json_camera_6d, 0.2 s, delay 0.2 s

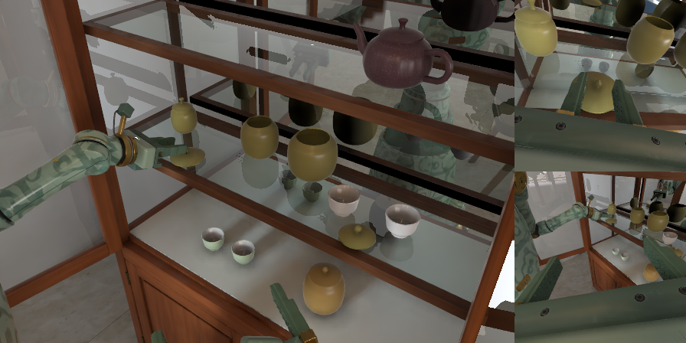R -34 144 466, -29 -39 87, 93 -34 16, 110. L -189 -60 1126, 69 -11 72, 69 40 -60, 34. Camera 632, -2 -83 -56
{"right": {"position": [-0.034, 0.144, 0.466], "rotation": [-0.234, -0.857, -0.459, 0.929, -0.337, 0.155], "gripper": 0.110}, "left": {"position": [-0.189, -0.060, 1.126], "rotation": [0.226, -0.908, -0.353, 0.692, 0.404, -0.598], "gripper": 0.034}}

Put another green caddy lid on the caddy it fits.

{"right": {"position": [-0.034, 0.144, 0.466], "rotation": [-0.234, -0.857, -0.460, 0.929, -0.337, 0.155], "gripper": 0.110}, "left": {"position": [-0.168, -0.054, 1.154], "rotation": [0.226, -0.908, -0.352, 0.692, 0.404, -0.598], "gripper": 0.024}}
